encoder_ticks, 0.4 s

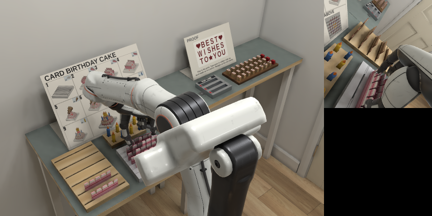R joints -2 19 95 -66 97 73, 575 -112 89, -16 1 -99, -5 -100 0, 52, tips 21 17 177, 21 117 178, 9 64 89, -14 60 80, -31 59 72. Torso joints 349. Base. Camera -234 387 973, 63 -46 -62, -59 -81 0
2025,2260,3133,1299,3151,2877,52,21,17,177,21,117,178,9,64,89,-14,60,80,-31,59,72,349,0,0,2048

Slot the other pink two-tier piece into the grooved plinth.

2025,2261,3139,1302,3143,2885,38,21,19,177,21,114,178,9,64,89,-15,60,79,-31,59,72,349,0,0,2048
